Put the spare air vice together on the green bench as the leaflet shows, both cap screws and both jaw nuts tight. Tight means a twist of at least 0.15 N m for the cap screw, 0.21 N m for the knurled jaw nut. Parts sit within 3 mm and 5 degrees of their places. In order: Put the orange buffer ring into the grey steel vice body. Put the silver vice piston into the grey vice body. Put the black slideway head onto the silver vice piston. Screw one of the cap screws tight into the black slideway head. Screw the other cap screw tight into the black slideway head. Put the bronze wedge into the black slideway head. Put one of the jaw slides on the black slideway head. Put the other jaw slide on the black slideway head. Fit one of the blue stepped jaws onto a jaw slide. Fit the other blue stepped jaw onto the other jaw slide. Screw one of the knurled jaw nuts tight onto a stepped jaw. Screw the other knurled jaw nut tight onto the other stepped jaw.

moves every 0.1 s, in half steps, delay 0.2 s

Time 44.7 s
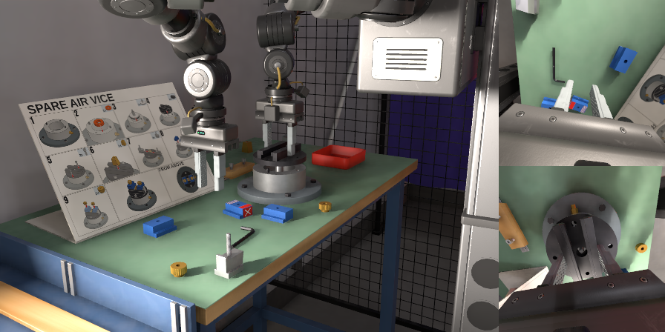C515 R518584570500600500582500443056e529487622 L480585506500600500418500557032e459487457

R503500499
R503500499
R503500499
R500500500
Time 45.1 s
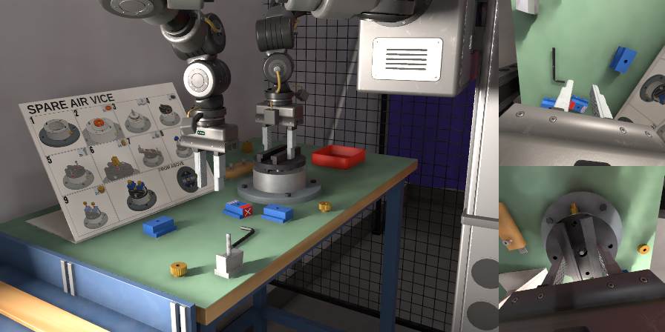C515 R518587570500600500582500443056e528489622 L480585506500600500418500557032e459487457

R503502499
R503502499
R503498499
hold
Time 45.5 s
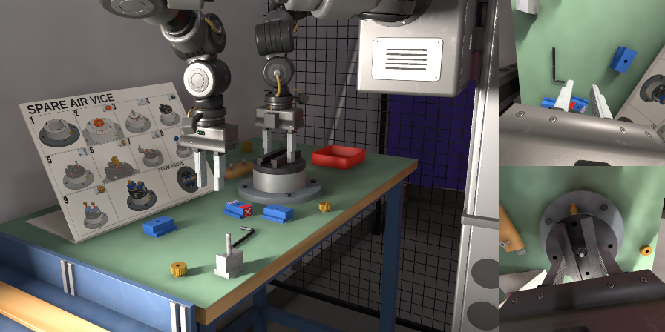C515 R518589570500600500582500443056e528491622 L480585506500600500418500557032e459487457

R503492499500500500500
hold
hold
R503490499
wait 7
R503498499500500500512
hold
hold
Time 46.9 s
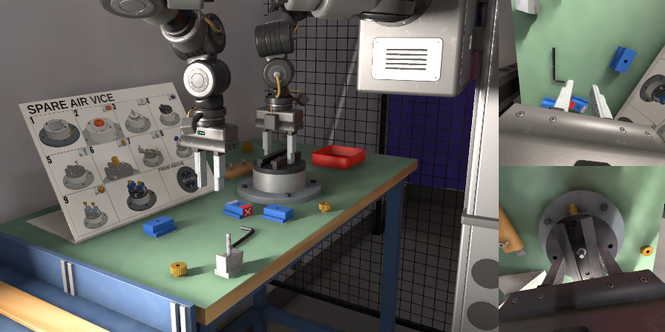C515 R518589570500600500582500443056e528492622 L480585506500600500418500557032e459487457

hold
hold
hold
hold
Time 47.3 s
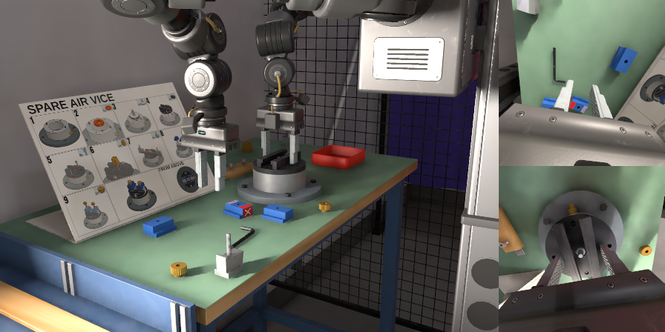C515 R518589570500600500582500443068e528492622 L480585505499600500418500557032e459487457

hold
R499470502500488500500
R496444509500474500460
R483438534500444500500
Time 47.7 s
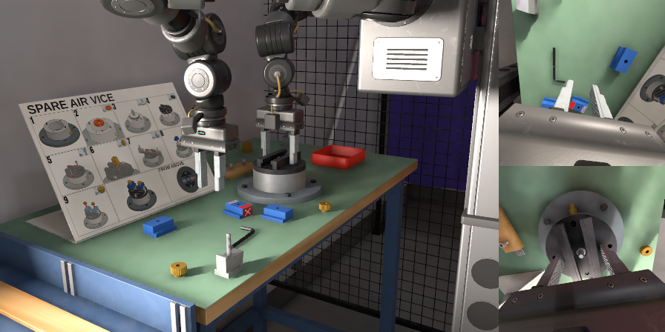C515 R518589570500600500582500443068e529492622 L480585505499600500418500557032e459487457

R473456560500416500500
R462480581500398500500e531460553
R458500591500396500500e531470549
R457510592500396500500
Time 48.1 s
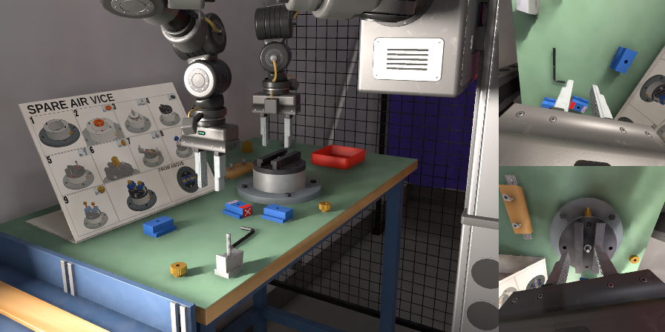C515 R515580576500600500596500473039e531483627 L480585505499600500418500557032e459487457

R458514591500396500500
R458514589500394500500
R458516589500394500500e515490520
R459524587500394500500e510494513
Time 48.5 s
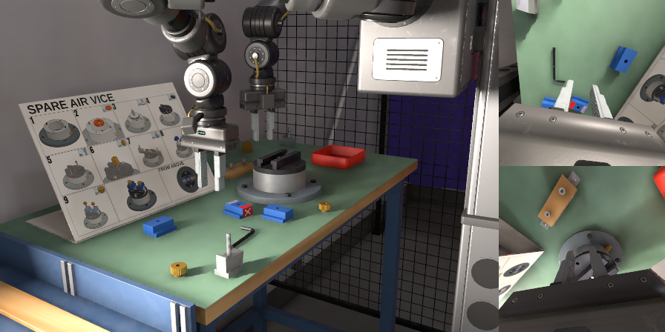C515 R508581593500600500591500541028e537479636 L480585506499600500418500557032e459487457

R460534581499396502500e510516517
R469548565499402502500e502538510
R479556548500414500500e500552509
R488556527500430500500e497548503
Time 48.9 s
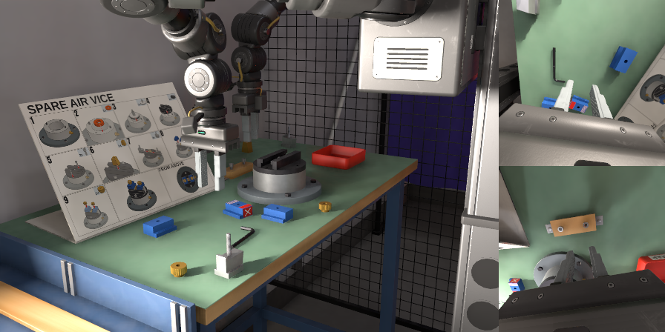C515 R500585610501600500543500590028e539479639 L480585505499600500418500557032e459487457

R494544513500450500500e498544504
R499526502501472503500
hold
hold
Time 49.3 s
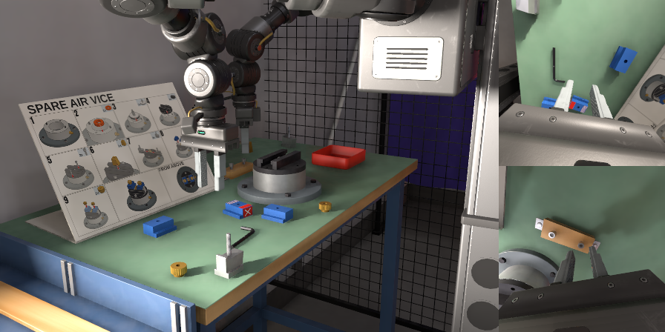C515 R497595617501600500496500600028e539488640 L480585506499600500418500557032e459487457

R500498500500500500500
hold
hold
hold
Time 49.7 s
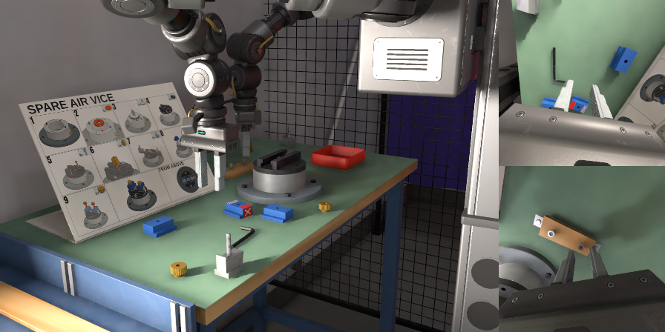C515 R497597617500600500491500600028e539489640 L480585505499600500418500557032e459487457

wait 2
R496514498
R490528498
R492528499
R496514500
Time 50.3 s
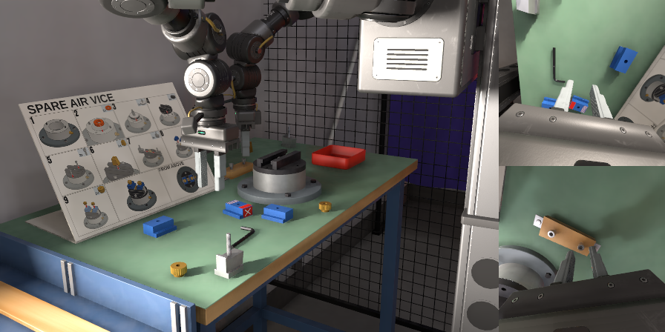C515 R496597617500600500491500600028e539489640 L480585505499600500418500557032e459487457

R500504500
hold
R500500500500500500472
hold
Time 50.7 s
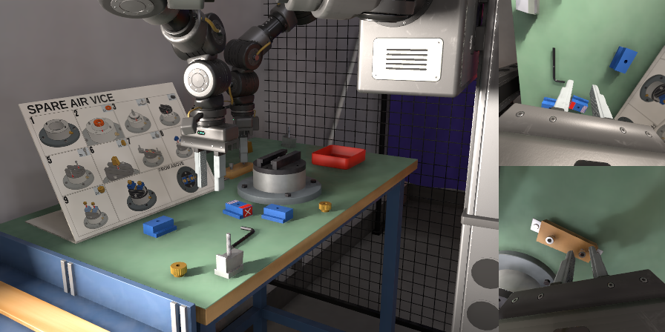C515 R495601616500600500491500600028e538493638 L480585505500600500418500557032e459487457

hold
hold
hold
hold
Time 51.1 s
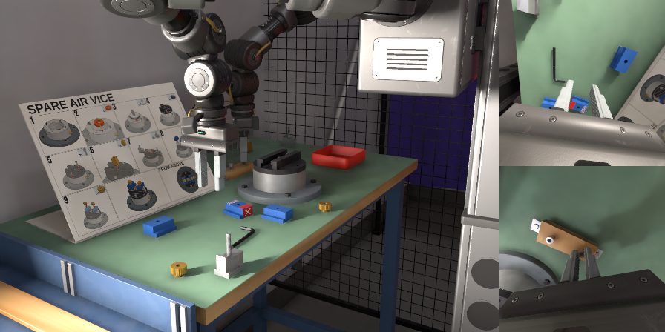C515 R495601616500600500491500600012e538493638 L480585505499600500418500557032e459487457

R502470501500492500500
R503440499500480500500
R502420490500450500500
R509422475500422500500e507440503
R514430458500402500500
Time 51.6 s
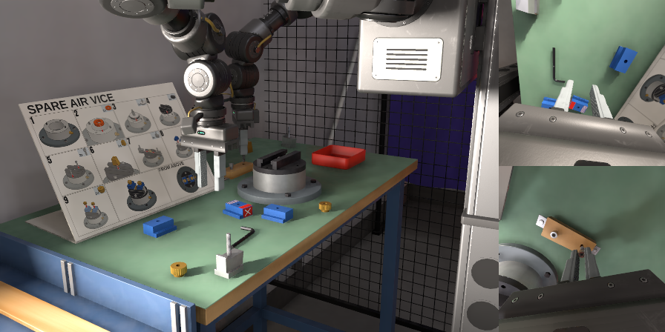C515 R495594616500600500482500598012e538488639 L480585506500600500418500557032e459487457

R518440445500398500500
R521456433500398500500
R524466425501398498500
R526474422499398497500
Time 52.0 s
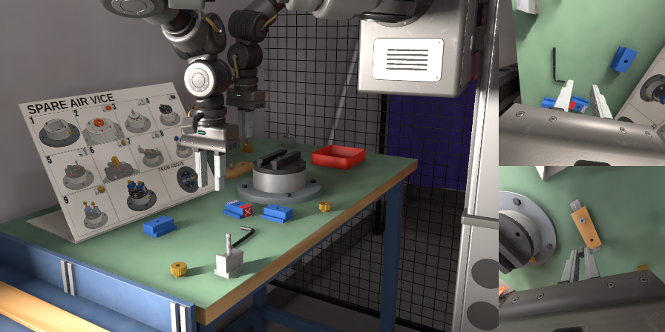C515 R498581608499600500427499569012e539477638 L480585506500600500418500557032e459487457

R525476419498398499500
R527482420498398499500e480466447
R527490420500398500500e477468439
R523506427500402500500
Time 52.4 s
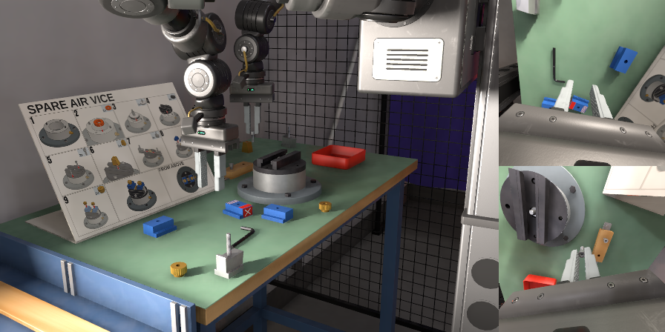C515 R502576593500600500400500507012e536469630 L480585505500600500418500557032e459487457

R519522436500410500500
R513532460500428500500
R506532481498446499500
R502522495498470499500
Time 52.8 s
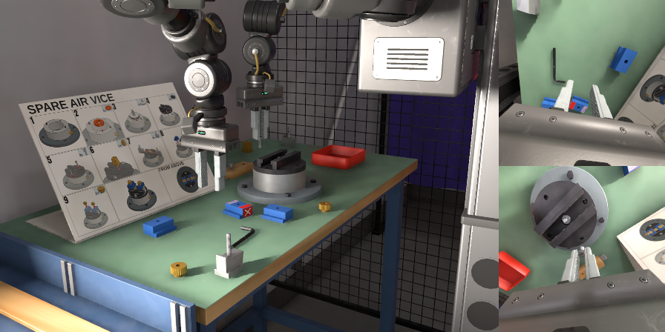C515 R507578579500600500416500446012e531465619 L480585505499600500418500557032e459487457

hold
hold
hold
hold
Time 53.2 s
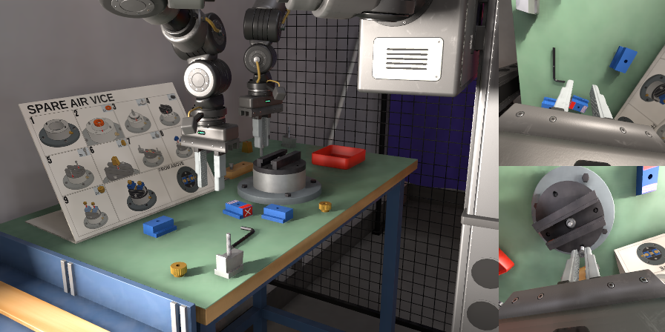C515 R507581578500600499427500432012e529468616 L480585506499600500418500557032e459487457

hold
hold
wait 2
R500502500502500501500
R500506500
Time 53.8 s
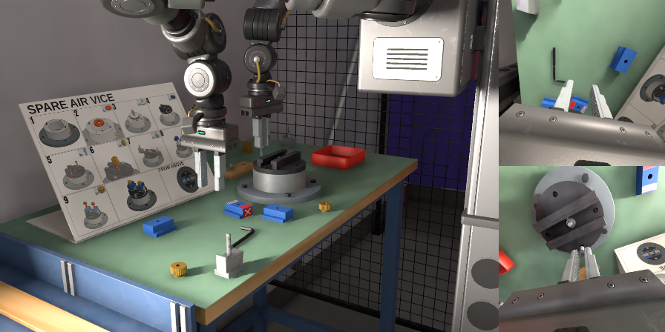C515 R507581578500600500427500432012e529468616 L480585505499600500418500557032e459487457

R500510500
R502512501
R502512501
R500512500
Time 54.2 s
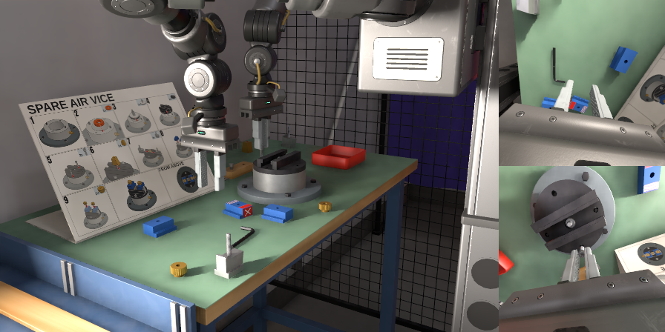C515 R507583578500600500427500432012e529469616 L480585505499600500418500557032e459487457

R500510500
R500510500
R500510500
R500512500
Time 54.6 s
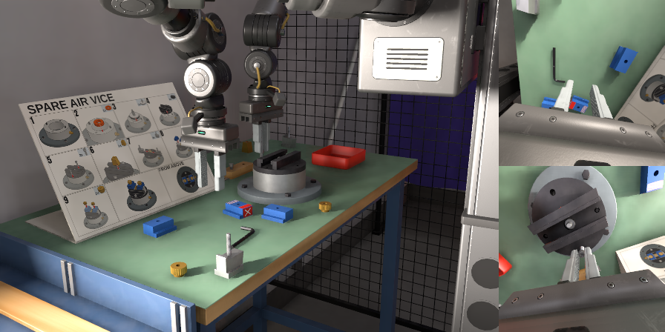C515 R507585578500600500427500432012e528471616 L480585505499600500418500557032e459487457

R500512500
R500510500
R500510500
R502510501
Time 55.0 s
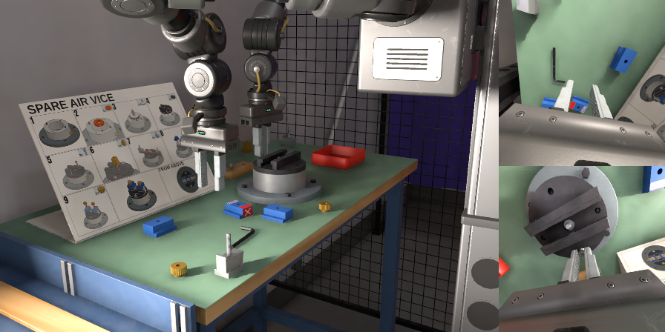C515 R507587578500600500427500432012e528473616 L480585505499600500418500557032e459487457

R502510501
R502500501
hold
hold
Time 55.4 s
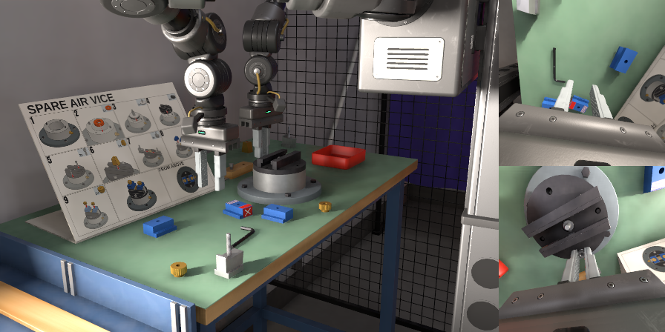C515 R507588578499600500427500432012e527474615 L480585505499600500418499557032e459487457

hold
hold
hold
R501500503500546500500
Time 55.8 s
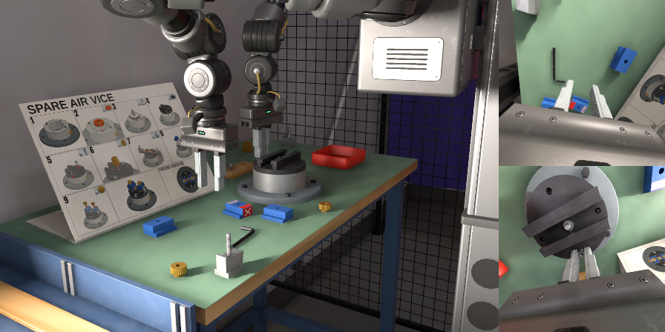C515 R507588578500600500427500432012e527474615 L480585505500600500418500557032e459487457

R501500503500592500500
R501500503500622500500
R502500501500624500500
R502500501500626500500
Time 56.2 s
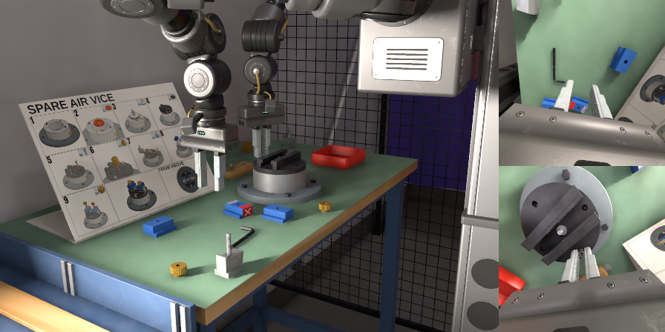C515 R507588578500600500407500464012e528475617 L480585505500600500418500557032e459487457

R502500501500626500500e503522512
R502500501500626500500
R502500501500624500500
R502500501500624500500
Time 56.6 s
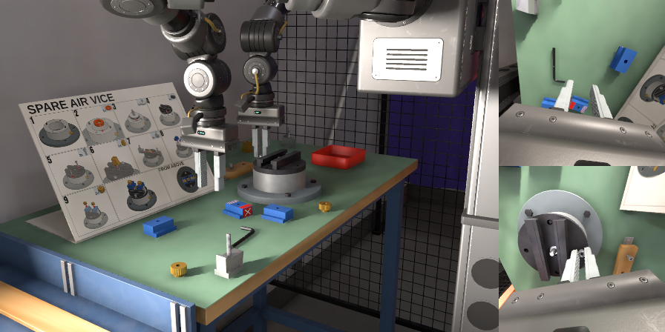C515 R507588578500600500411500545011e528481621 L480585505500600500418500557032e459487457

R502500501500624500500
R502500501500626500500
R502500501500626500500e505524513
R502500501500626500500
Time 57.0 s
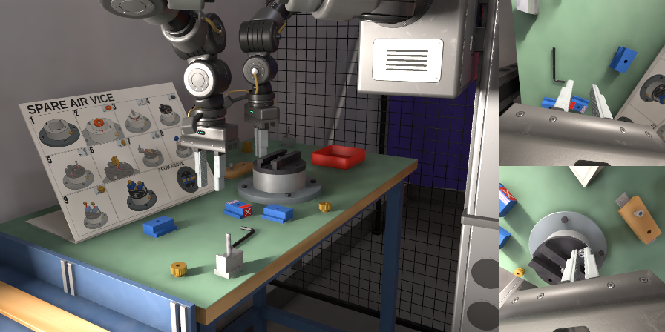C515 R507588578500600500473500596011e529486624 L480585505500600500418500557032e459487457

R502500501500624500500
R502500501500626500500
R502500501500626500500
R502500501500624500500e504514506
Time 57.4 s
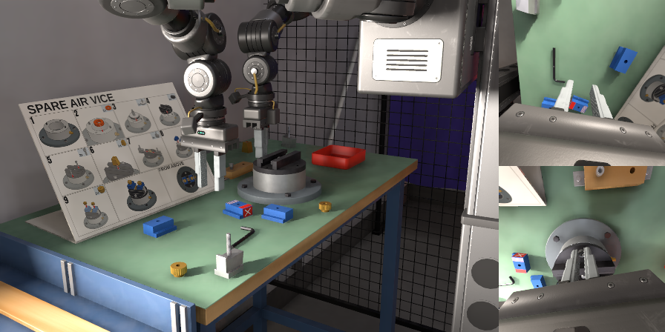C515 R507588578500600500544500590010e530491626 L480585505500600500418500557032e459487457

R502500501500624500500e500496500
R502500501500624500500
R502500501500624500500e500496500
R502500501500624500500e500496500
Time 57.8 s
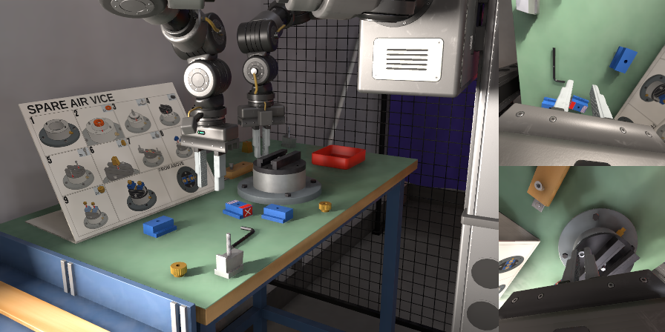C515 R507588578500600500598500517010e531494627 L480585505499600500418500557032e459487457

R502500501500624500500
R502500501500626500500e497498497
R502500501500626500500e499492497
R502500501500624500500
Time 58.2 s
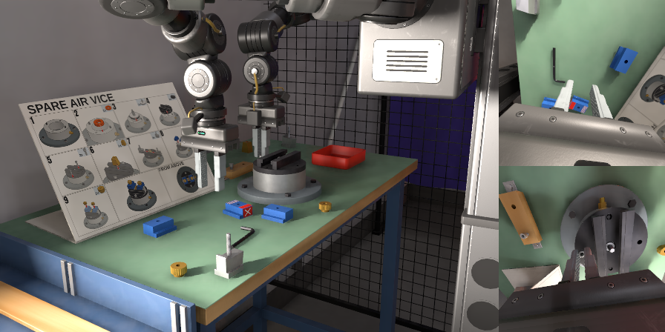C515 R507588578500600500579500439010e531494628 L480585505500600500418500557032e459487457

R502500501500616500500
R502500501500578500500
R502500501500536500500
hold
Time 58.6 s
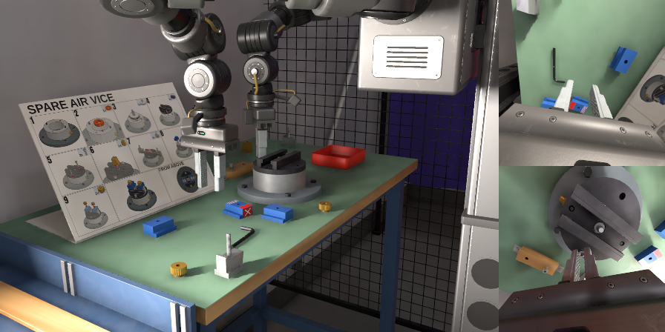C515 R507588578499600500512500401010e531495628 L480585505500600500418500557032e459487457

hold
hold
R502500501500500500510
R502500501500500500509
hold
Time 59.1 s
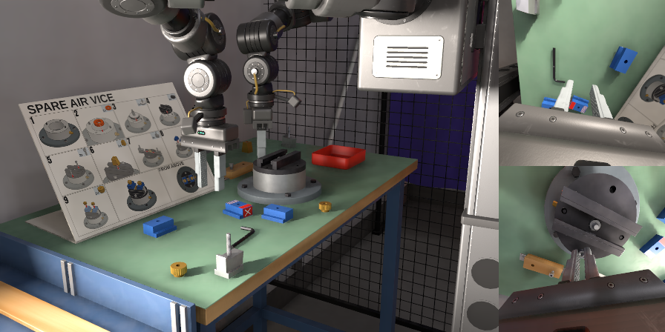C515 R507588578499600500504500400010e531496628 L480585505500600500418500557032e459487457

hold
hold
R498498499
R498498499500476500500
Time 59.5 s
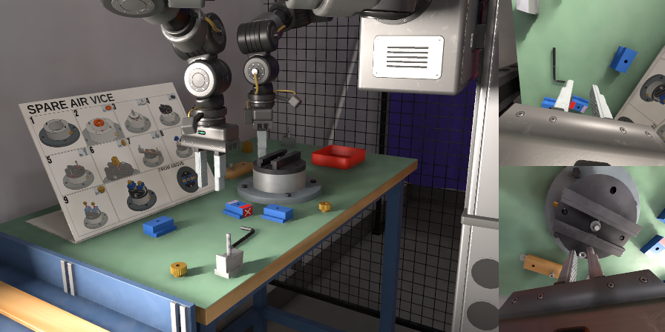C515 R507588578499600500504500400019e532496628 L480585505499600500418500557032e459487457

R500498500500434500500e497484497
R502498501500398500500
R502498501500382500500
R501498498500380500500e492472494
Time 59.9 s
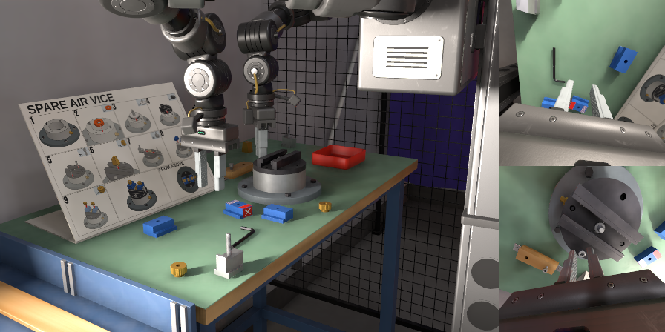C515 R507588578499600500530500405019e531495628 L480585505499600500418500557032e459487457

R501500498500378500500
R501500498500378500500
R500500500500380500500e496474494
R499500502500380500500
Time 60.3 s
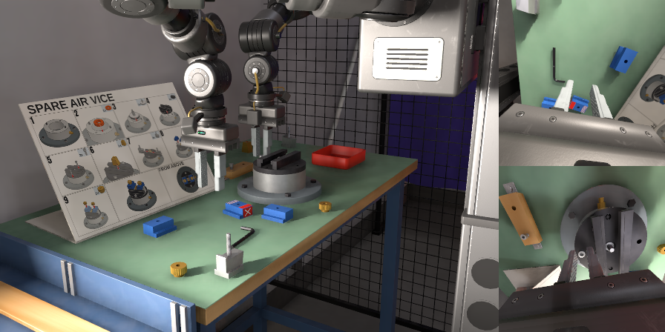C515 R507588578499600500589500455019e530490626 L480585505499600500418500557032e459487457

R499500502500380500500
R501500498500380500500e496474489
R501498498500380500500
R502500501500382500500
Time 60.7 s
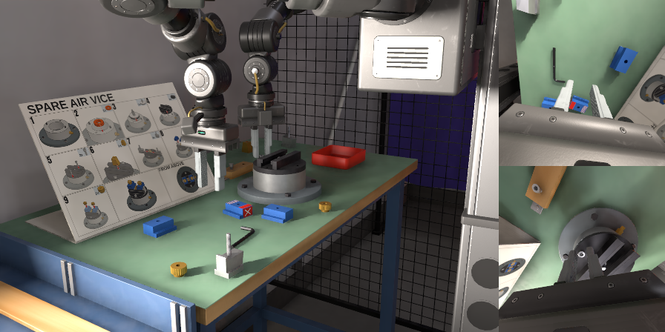C515 R507588578500600499594500533019e530486625 L480585505499600500418500557032e459487457

R502500501500382500500e496474485
R500500500500378500500
R500498500500378500500
R500500500500380500500e497472483
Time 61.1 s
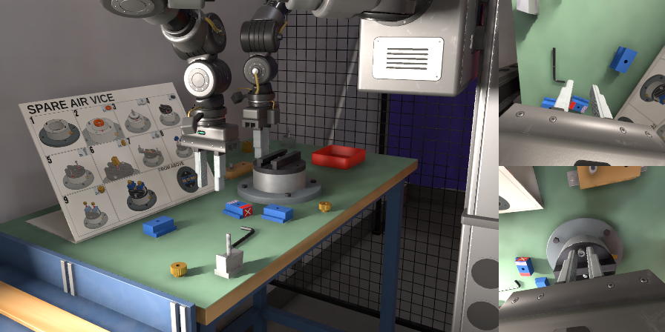C515 R507588578500600500542500591019e529481622 L480585505499600500418500557032e459487457

R500500500500380500500e499486493
R500500500500380500500
R502500501500382500500e500498500
R501498503500382500500e500500500
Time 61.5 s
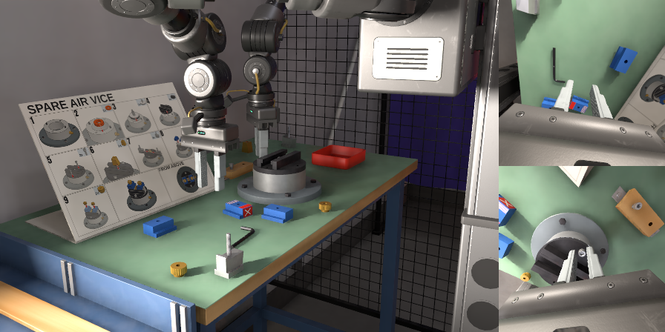C515 R507588578500600500463500593019e528477618 L480585505499600500418500557032e459487457

R499498502500380500500
R500500500500380500500e500500500
R500500500500380500500
R501500498500380500500e500500500
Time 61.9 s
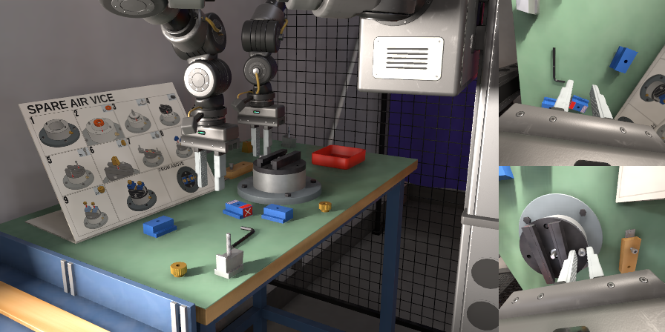C515 R507588578500600501408500539019e528476618 L480585505499600500418500557032e459487457

R500500500500380500500e500502500
R500500500500378500500
R499500502500380500500
R500498500500404500500
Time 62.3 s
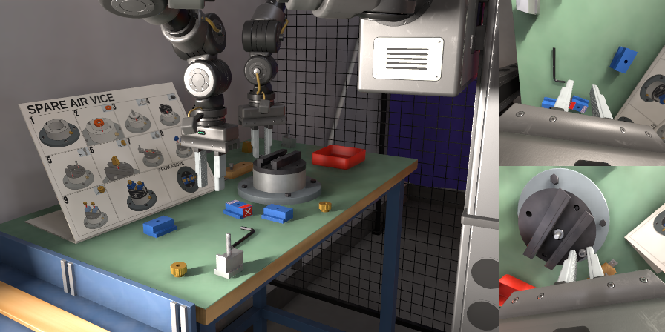C515 R507588578500600501408500461019e528476617 L480585505499600500418500557032e459487457

R503500499501446498500
hold
R499500502
hold
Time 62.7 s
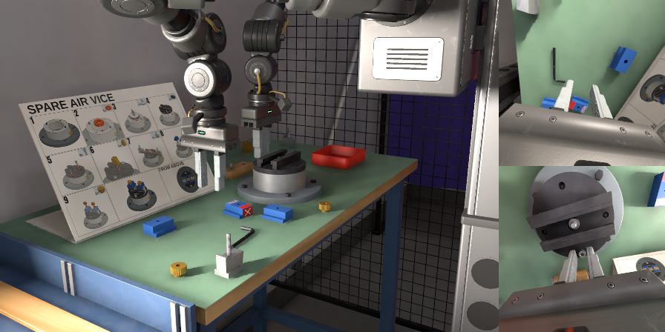C515 R507588578500600501441500419019e527474615 L480585505499600500418500557032e459487457

R499500502500502500481
hold
hold
R502500501
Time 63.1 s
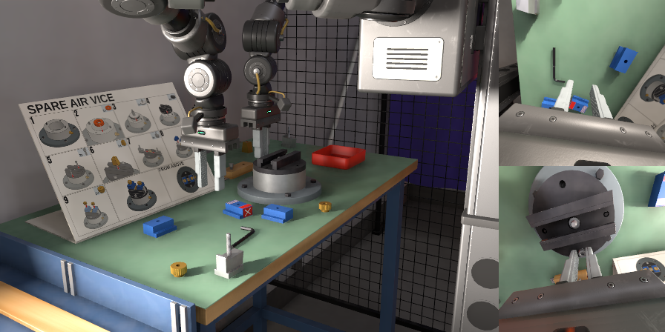C515 R507588578500600501441500420012e527473615 L480585505499600500418500557032e459487457

R502500501500506500500
R502500501500544500500
R502500501500586500500
R502500501500614500500
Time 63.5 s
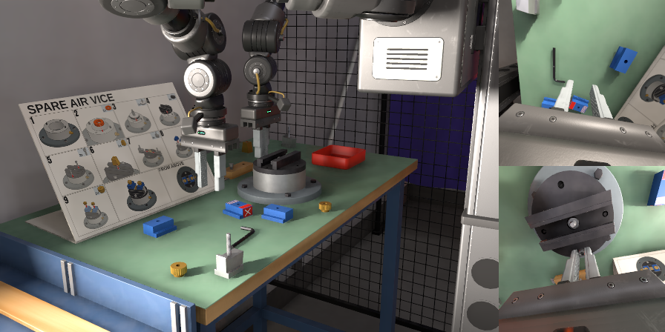C515 R507588578500600501438500422012e527474615 L480585505500600500418500557032e459487457

R502500501500618500500
R502500501500620500500
R502500501500620500500e503522512
R502500501500622500500
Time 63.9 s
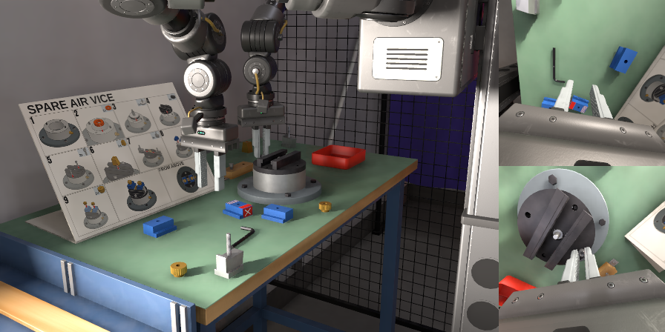C515 R507588578500600501401500483012e528478619 L480585505500600500418500557032e459487457

R502500501500622500500
R502500501500620500500
R502500501500620500500
R502500501500620500500
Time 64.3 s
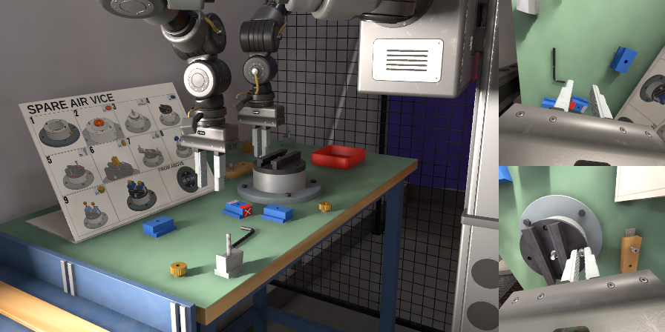C515 R507588578500600500420500559012e529483622 L480585505500600500418500557032e459487457

R500500500500620500500e504522511
R500500500500620500500
R500500500500620500500
R500500500500622500500
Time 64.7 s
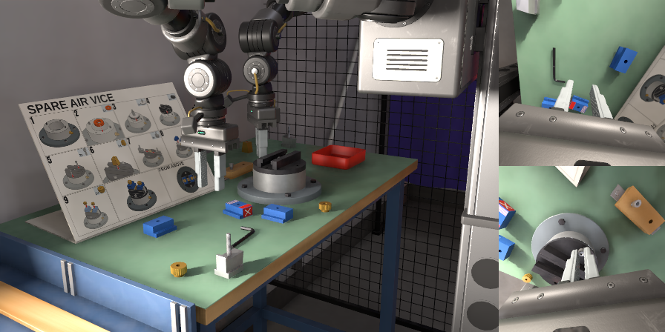C515 R507588578500600500486500599010e530488625 L480585505499600500418500557032e459487457

R500500500500620500500
R499500502500620500500e505522509
R499500502500620500500e501506503
R499500502500620500500e500496500
